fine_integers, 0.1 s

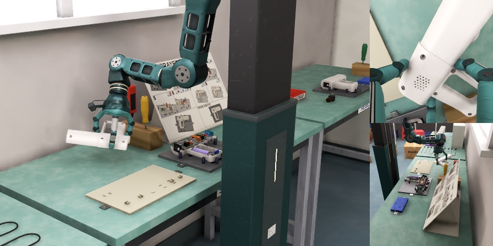R 384 104 112, 19 6 -98, 71 -70 9, 89, tips 0 -53 152, 45 26 152, -47 27 153. Base. Camera -803 1207 674, 59 -75 -30, -78 -62 0
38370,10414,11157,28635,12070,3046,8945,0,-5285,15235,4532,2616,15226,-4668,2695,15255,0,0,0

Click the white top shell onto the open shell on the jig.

36440,7889,11137,31026,5165,2034,7489,0,-3333,14941,1682,1003,14534,-1840,1094,14673,-1,0,-1
